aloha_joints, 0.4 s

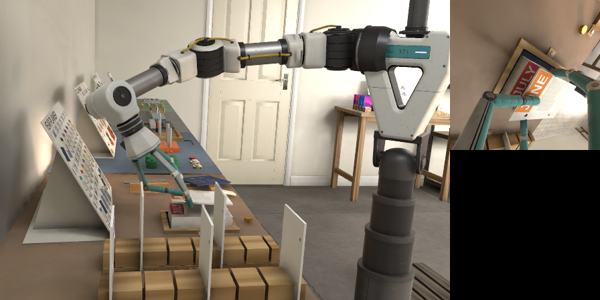R joints 84 54 -107 50 -60 94 36, 512 -402 858, -38 35 -86, -61 60 52, 88, tips 0 24 184, 57 30 202, -56 30 202. Torso joints 369. Base. Camera 1400 330 1222, -82 -54 -19, -56 82 6
[1.459, 0.947, -1.865, 0.873, -1.048, 1.645, 0.631, 0.50, 0.000, 0.024, 0.184, 0.057, 0.030, 0.202, -0.056, 0.030, 0.202, 0.369, 0.000, 0.000, 0.000]

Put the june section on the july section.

[1.473, 0.942, -1.899, 0.875, -1.027, 1.634, 0.628, 0.42, 0.000, 0.023, 0.184, 0.046, 0.027, 0.203, -0.046, 0.027, 0.203, 0.369, 0.000, 0.000, 0.000]
